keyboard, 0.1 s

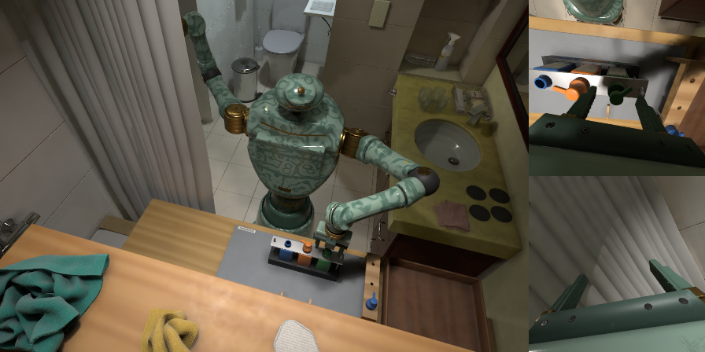R -400 539 1093, -70 -14 -70, -70 35 63, 110. L 245 1029 538, 0 100 0, 92 -1 -39, 69. Base. Camera 1213, 1 76 65, 100 -2 0

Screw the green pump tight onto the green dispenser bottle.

L> q11
